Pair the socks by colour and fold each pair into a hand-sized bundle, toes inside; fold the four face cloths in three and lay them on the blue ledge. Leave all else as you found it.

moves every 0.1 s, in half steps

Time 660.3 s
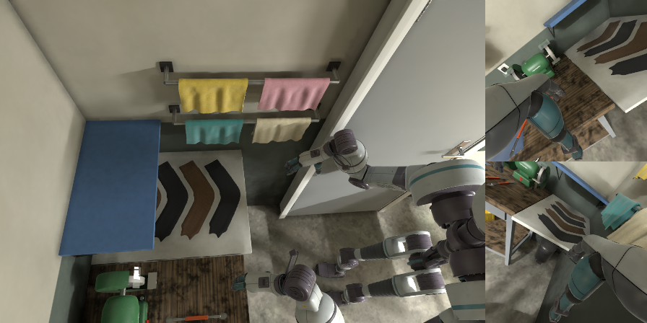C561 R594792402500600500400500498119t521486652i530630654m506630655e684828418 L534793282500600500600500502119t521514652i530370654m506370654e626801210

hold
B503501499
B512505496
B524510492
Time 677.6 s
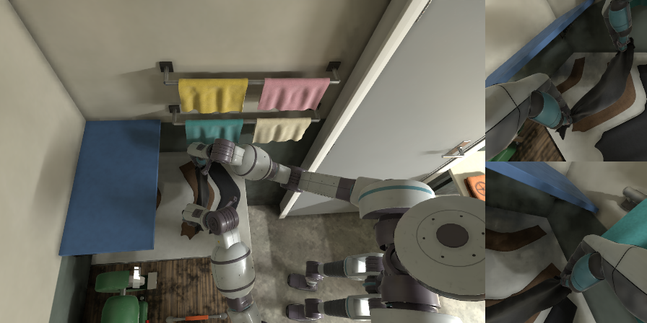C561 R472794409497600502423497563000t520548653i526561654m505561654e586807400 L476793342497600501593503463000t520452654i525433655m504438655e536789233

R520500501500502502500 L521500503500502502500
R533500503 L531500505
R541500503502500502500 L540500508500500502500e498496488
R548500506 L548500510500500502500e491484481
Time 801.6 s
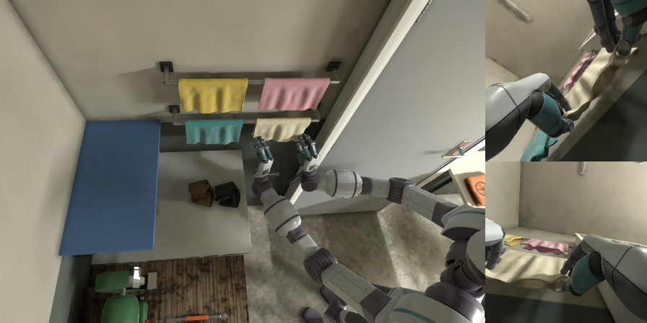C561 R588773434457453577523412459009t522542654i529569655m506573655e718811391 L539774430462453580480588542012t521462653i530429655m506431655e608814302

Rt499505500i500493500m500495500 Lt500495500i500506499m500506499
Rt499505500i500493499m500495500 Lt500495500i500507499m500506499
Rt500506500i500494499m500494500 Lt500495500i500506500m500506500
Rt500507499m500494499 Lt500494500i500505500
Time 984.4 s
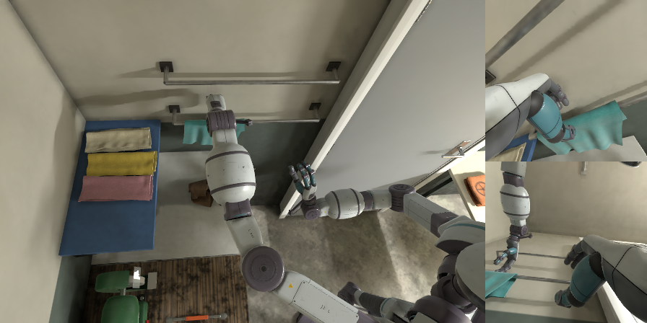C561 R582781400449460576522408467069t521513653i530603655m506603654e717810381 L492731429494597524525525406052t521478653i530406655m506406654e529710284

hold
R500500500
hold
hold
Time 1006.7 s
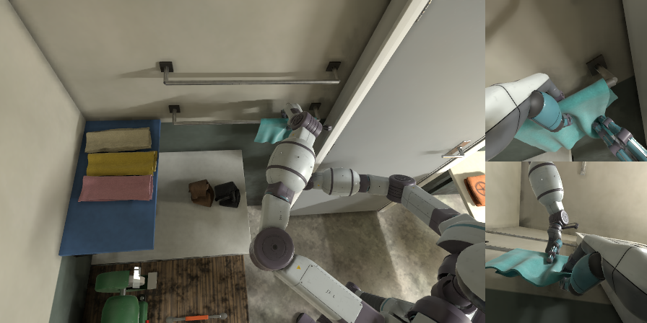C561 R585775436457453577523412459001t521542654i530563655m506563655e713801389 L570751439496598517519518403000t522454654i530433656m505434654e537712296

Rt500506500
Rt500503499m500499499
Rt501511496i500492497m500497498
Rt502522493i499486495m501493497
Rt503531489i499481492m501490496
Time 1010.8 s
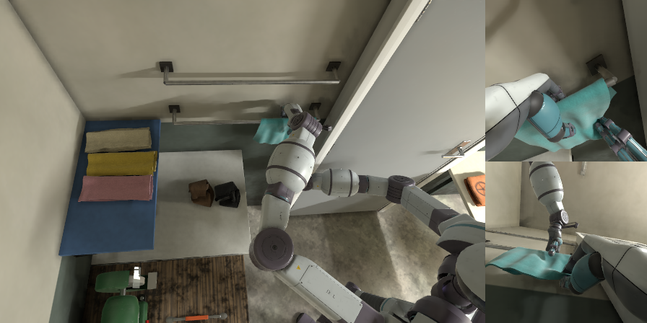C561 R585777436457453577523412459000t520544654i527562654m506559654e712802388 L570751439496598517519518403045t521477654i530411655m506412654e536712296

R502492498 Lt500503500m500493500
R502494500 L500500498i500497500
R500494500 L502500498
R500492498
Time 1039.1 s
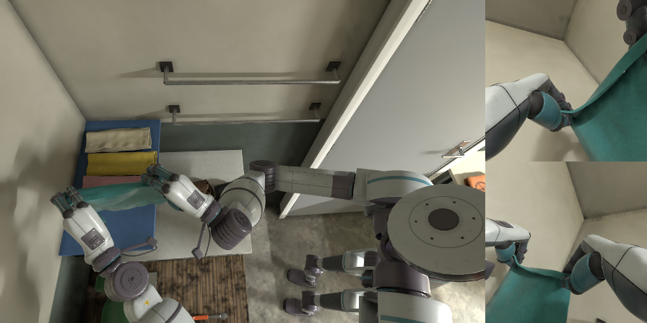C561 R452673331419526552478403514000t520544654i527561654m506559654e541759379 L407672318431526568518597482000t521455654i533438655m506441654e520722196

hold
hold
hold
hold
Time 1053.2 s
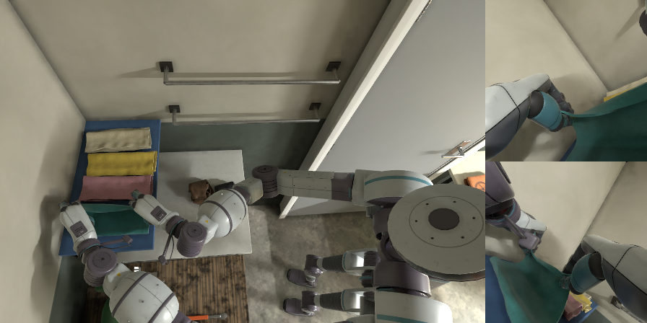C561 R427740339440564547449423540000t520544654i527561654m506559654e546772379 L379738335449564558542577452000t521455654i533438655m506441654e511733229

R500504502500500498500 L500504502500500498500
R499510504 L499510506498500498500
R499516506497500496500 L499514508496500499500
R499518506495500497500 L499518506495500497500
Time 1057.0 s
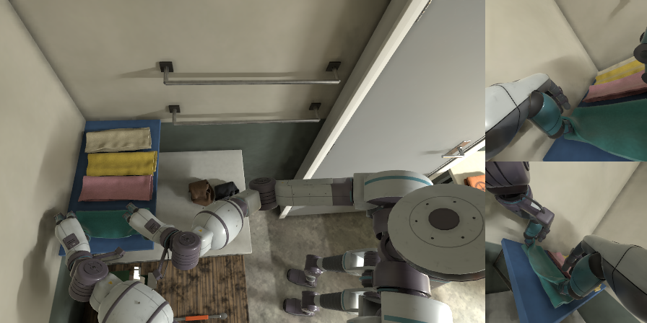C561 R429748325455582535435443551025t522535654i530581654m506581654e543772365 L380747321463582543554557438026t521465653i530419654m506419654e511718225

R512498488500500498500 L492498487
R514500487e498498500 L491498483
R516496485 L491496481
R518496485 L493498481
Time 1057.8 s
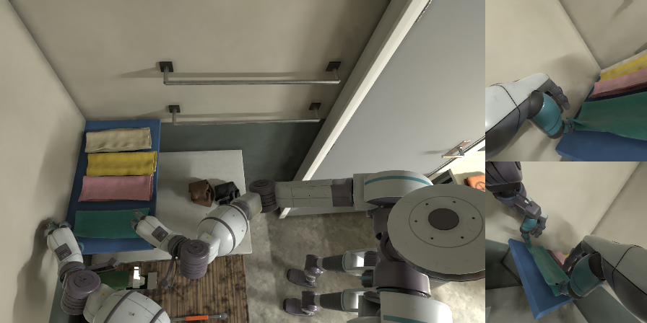C561 R436747319456583535435444551025t522535654i530581654m506581654e543773363 L377746313463582542554557438026t521465653i530419654m506419654e511719224

R518496485 L501496480
R516496487 L501496482
R512496488 L500498486500500498500
R509498490 L500498490
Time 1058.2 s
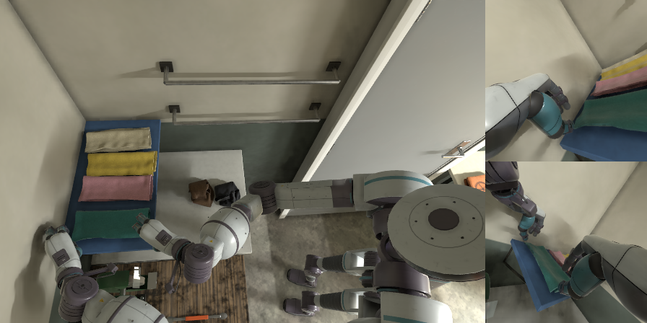C561 R439746316456583535435444551025t522535654i530581654m506581654e543773362 L377745309463583542555556438026t521465653i530419654m506419654e511719221

R507500493 L501498492
hold
hold
hold
R500496500t500499499i500502500m500502500 L502496502t500502500i500498500m500497500
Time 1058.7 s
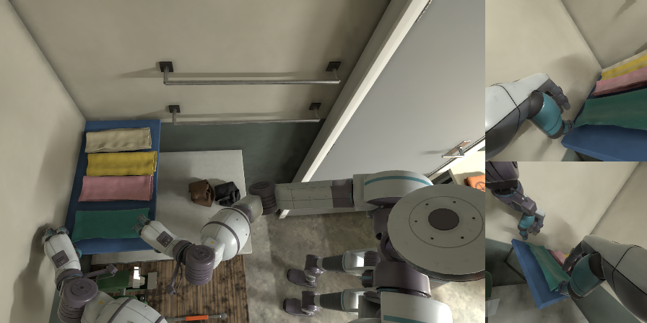C561 R439746315456583535435444551025t522535654i530581654m506581654e543774361 L377745308463583542555556438026t521465653i530419654m506419654e512718220

R500492500t500495499i500505500m500505500 L504492501500500502500t500506500i500494500m500494500
R502486502500500502500t500492500i500508500m500508500 L506486501503500504500t500509500i500491500m500491500
R502484502503500504500t500490500i500510500m500510500 L509484503503500504500t500511500i500490500m500490500
R503480504505500505500t500489500i500511500m500511500e496488511 L511480504505500503500t500511500i500489500m500489500
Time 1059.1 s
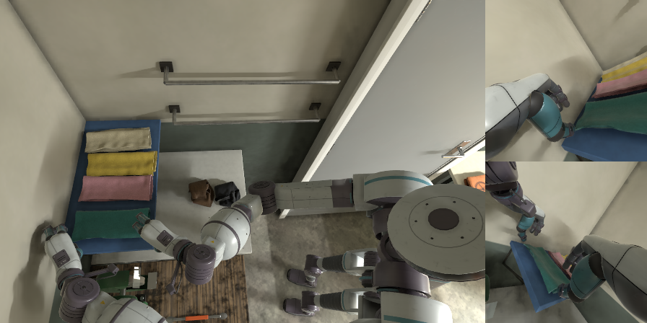C561 R440744316455582535435443551038t521529653i530587654m506587654e543773362 L378743309462582543554558438040t521472653i530411654m506411654e512717218

R503476506505500505500t500489500i500511500m500511500e496486513 L511474506505500505500t500511500i500489500m500489500
R503476508505500507500t500489500i500511500m500511500e496490513 L512476508507500505500t500511500i500489500m500489500
R503476508505500507500t500489500i500510500m500510500e498492512 L512476510507500507500t500511500i500489500m500490500
R502478510506500509500t500489500i500510500m500510500 L510478511509500507500t500511500i500490500m500490500
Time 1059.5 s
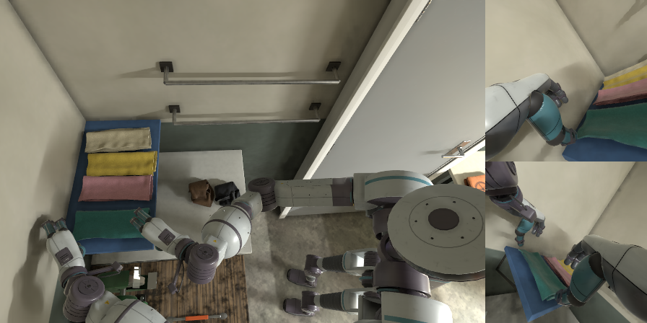C561 R440739317451578538438438548069t521514653i530603654m506603654e542770364 L381737311459578547551562441072t521488653i530395654m506395654e513717214

R502474512506500509500t500489500i500510500m500511500 L510474511509500507500t500511500i500490500m500490500
R502480512507500507500t500489500i500511500m500511500 L510482512507500505500t500511500i500490500m500489500
R502482512505500505500t500489500i500511500m500511500 L508486513507502505500t500511500i500489500m500489500
R502486510503500506500t500489500i500507501m500511500 L506488511505502505500t501510500i500493501m500489500
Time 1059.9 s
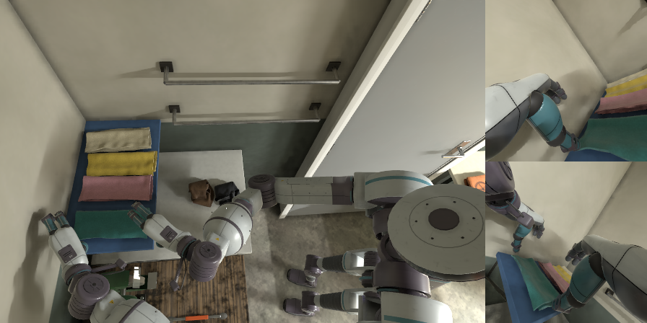C561 R440734320447574542442432545098t521499653i530618654m505617655e542769367 L383732313455574551548568445101t521503653i530381655m506381655e514718212

R501492508503500504500t500490500i500509500m500511500 L503494508503500504500t501510499i500490499m500489500
R501496504t500491499m500509500 L501496504502500502500t500508499i500492499m500492500
Ri500506499
Ri500504499
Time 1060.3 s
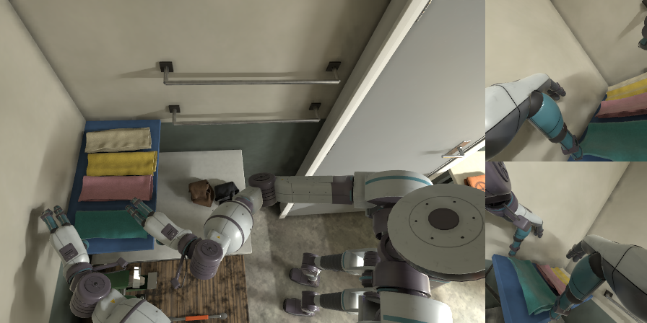C561 R440733321445572542443431544119t521487652i530628654m505629655e542769368 L383731314454572552547569446119t521514652i530370654m506370655e514719211

hold
hold
B497499500
B488496500
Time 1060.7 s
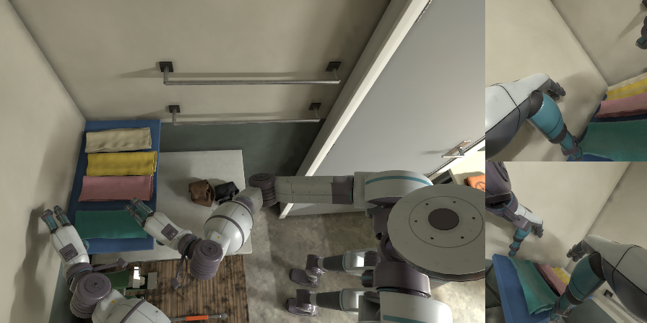C561 R441733321446572542443431544119t521487652i530630653m505630655e542769368 L383732314455572552547569446119t521514652i530370653m506370655e514719211

B475492500
B462488500
B451485500
B443483500
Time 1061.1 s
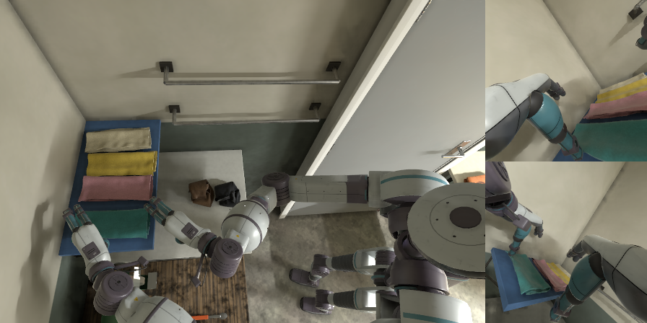C561 R458733322446572542443431544119t521487652i530630653m505630655e557769370 L401731316455572553547569446119t521514652i530370653m506370655e529719213

R508496501500500502500 B440482500
B440482500
L496504499 B443483500
B449484499
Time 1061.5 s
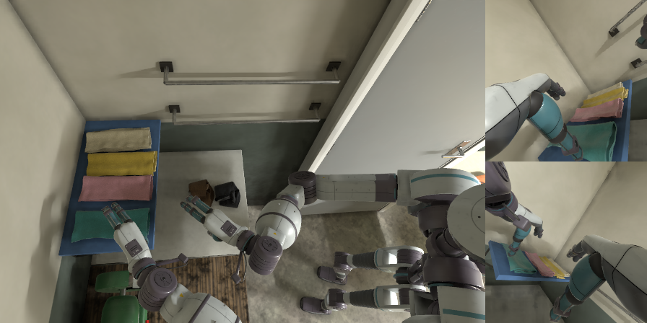C561 R485733325445572543443430544119t521486652i530630653m505630655e584769372 L428731318454572552547569446119t521514652i530370653m506370655e556719215

B459487499
B470491500
B483495500
hold
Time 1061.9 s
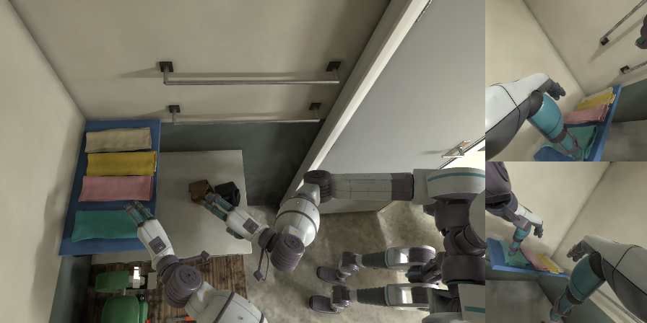C561 R498732326445572543444430544119t521486652i530630653m505630655e598769373 L441730320454572552547570446119t521514652i530370653m506370655e570719216

hold
hold
hold
hold
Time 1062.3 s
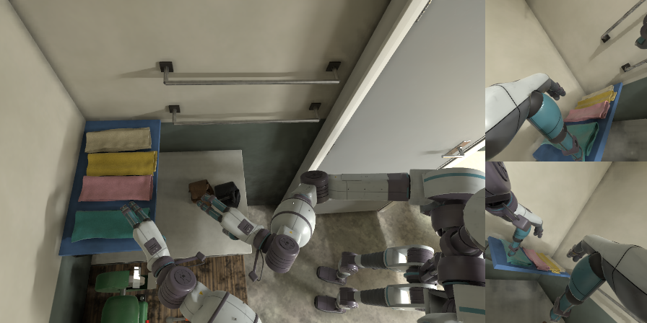C561 R495733326445572543443431544119t521486652i530630653m505630655e598769373 L438732319455572553547569446119t521514652i530370653m506370655e569719216

hold
hold
hold
hold
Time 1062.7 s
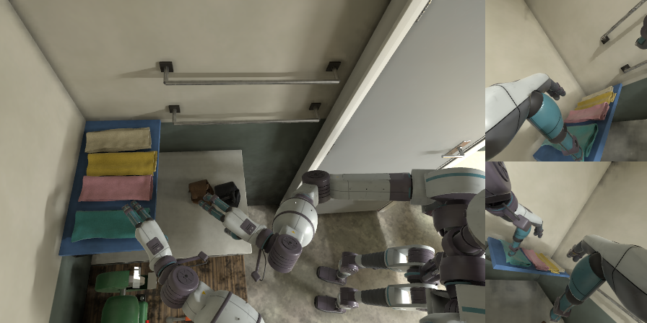C561 R497733326445572543443430544119t521486652i530630653m505630655e598769373 L439731319454572552547569446119t521514652i530370653m506370655e570719216

hold
L502498500
hold
R502500500
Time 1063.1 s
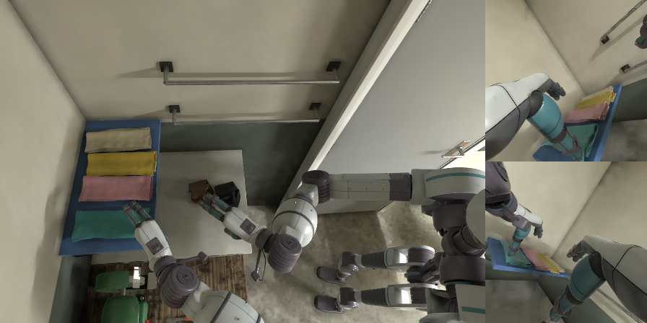C561 R496732326445572543443430544119t521486652i530630653m505630655e598769373 L439731319454572552547569446119t521514652i530370653m506370655e570719216

hold
hold
hold
R500500500
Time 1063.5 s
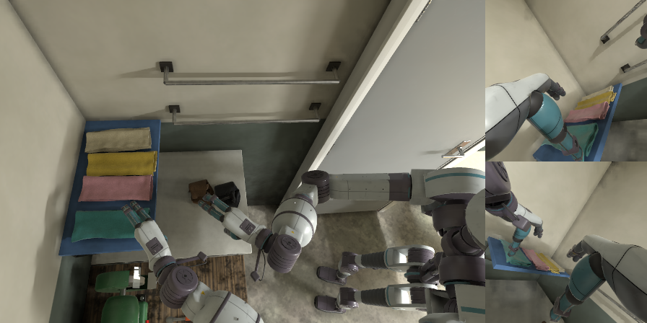C561 R496733326445572543443431544119t521486652i530630653m505630655e598769373 L439732319455572552547569446119t521514652i530370653m506370655e570719216

hold
hold
hold
hold
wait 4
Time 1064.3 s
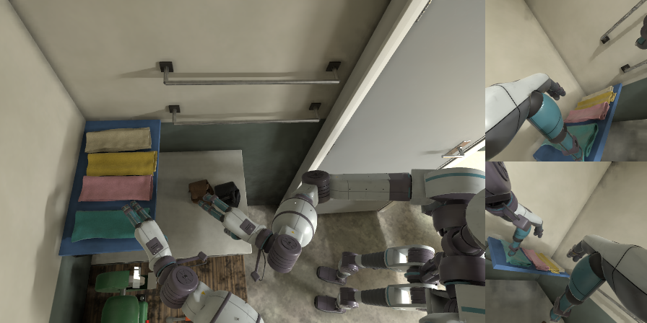C561 R496733326445572543443430544119t521486652i530630653m505630655e598769373 L439732319455572552547569446119t521514652i530370653m506370655e570719216

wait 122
R504494501 L504494501
R508488501500500502500 L508488501
R512480500502500502500 L514480500502500502500
R516476501502500502500 L520476501505500503500
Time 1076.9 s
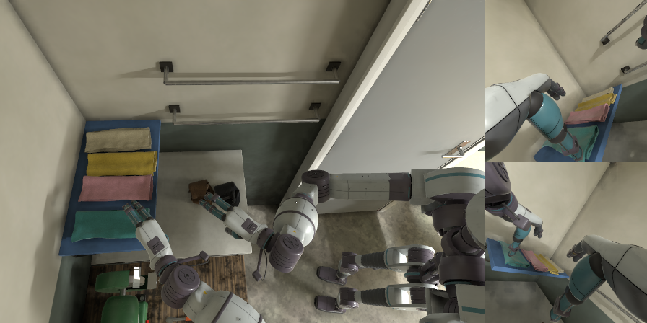C561 R497731326445571543444430544119t521486652i530630653m505630655e598768374 L441729320454571553547570446119t521514652i530370653m506370655e570717214

R520468501503500504500 L525470502505500503500
R522464500503500506500 L527464504505500503500
R523462502503500506500 L527460502505500503500
R525460502505500503500e493480509 L529462503503500504500
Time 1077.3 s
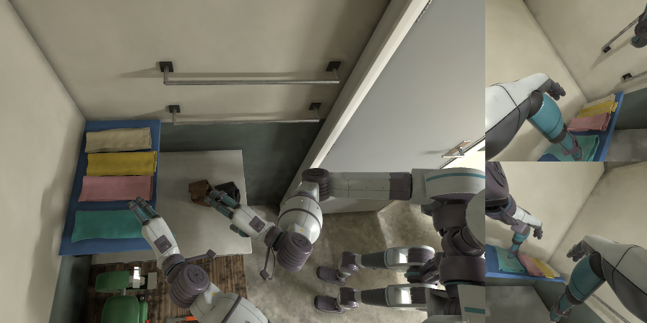C561 R502723326442568544446427542119t521486652i530630653m505630655e597766375 L446722320452568555545573449119t521514652i530370653m506370655e572713209

R525460502505500503500e494476511 L529460503503500504500
R525462502503502504500e493478509 L527462502505500503500
R521468503503502504500 L525466502505500503500
R516472501503500504500 L520476501
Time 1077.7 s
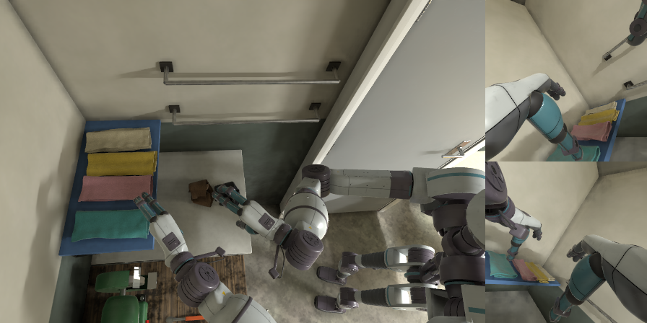C561 R507715327440566546448425540119t521486652i530630653m505630655e596762377 L452714321450566557543575451119t521514652i530370653m506370655e575708204

R510476500 L514474502502500502500
R508486501 L511484502
R504494501502500500500 L506494501
hold
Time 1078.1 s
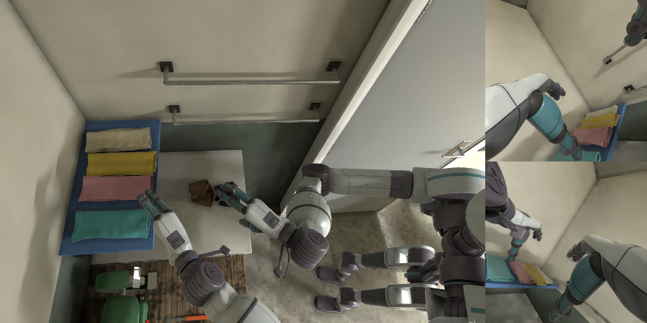C561 R509712327440565547449424539119t521486652i530630653m505630655e595761377 L454710321449565557543576452119t521514652i530370653m506370655e576704202

hold
hold
hold
hold
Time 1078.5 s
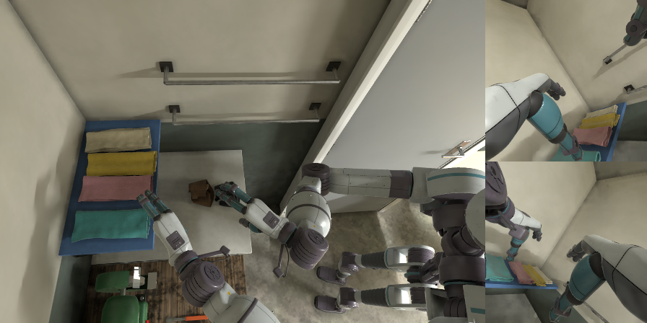C561 R509712327440564547449423539119t521486652i530630653m505630655e595761378 L454710321450565557543576451119t521514652i530370653m506370655e576704202

hold
hold
hold
hold
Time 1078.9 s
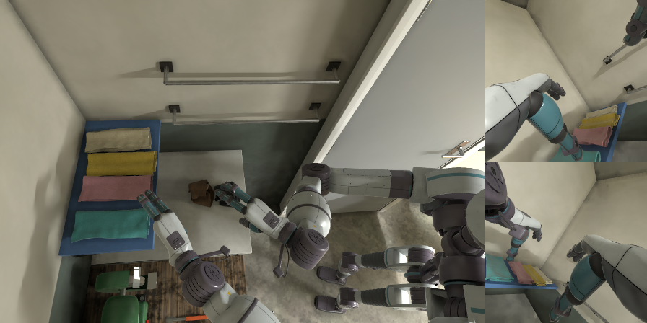C561 R509712327440564547449423539119t521486652i530630653m505630655e595761378 L454710321450565557543576451119t521514652i530370653m506370655e576704202

hold
hold
hold
hold
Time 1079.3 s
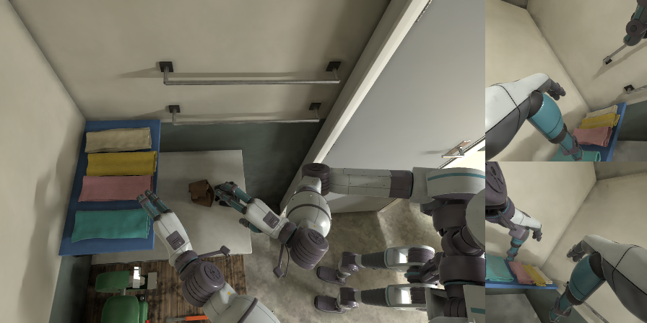C561 R509712327440564547449423539119t521486652i530630653m505630655e595761378 L454710321450565557543576451119t521514652i530370653m506370655e576704202

done
